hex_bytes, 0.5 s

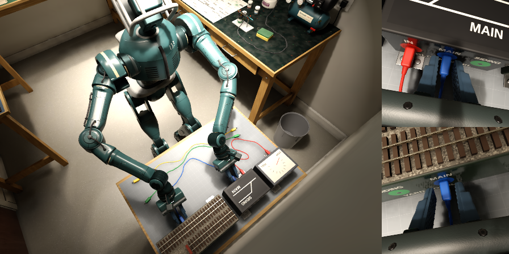R -68 1009 162, 37 76 -54, -82 0 -57, 29. L 170 1007 337, 40 75 -53, -79 -1 -61, 21. Base. Camera 1057, -2 86 52, 100 3 0

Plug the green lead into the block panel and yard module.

7C585E5E3613805A3DB3E7C17095D99D580B5E6B75800800800
